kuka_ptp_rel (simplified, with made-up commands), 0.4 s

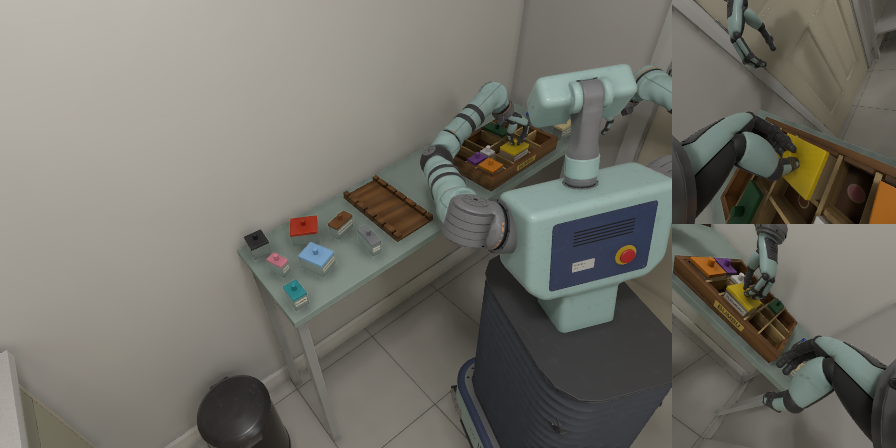R joints 25 82 14 124 113 -94 46, 463 -333 144, 0 0 -100, 92 38 0, 35, tips 12 16 104, 20 64 105, 6 63 105. L joints 93 16 -48 65 111 -91 -1, 551 -126 95, -1 3 -100, -1 100 3, 6, tips 13 -30 104, 20 -47 105, 5 -50 105. Torso joints 152. Base. Camera -584 588 978, 73 -6 -68, -20 -97 -13

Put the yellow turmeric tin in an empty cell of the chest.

R: PTP_REL {A1 -0.05, A2 -0.02, A3 0.06, A4 -0.01, A5 0.01, A6 -0.01, A7 -0.03}
R: GRIP(36.1)
L: PTP_REL {A1 -1.68, A2 -0.56, A3 -0.38, A4 -0.27, A5 -1.67, A6 1.39, A7 -1.46}
L: GRIP(0.0)
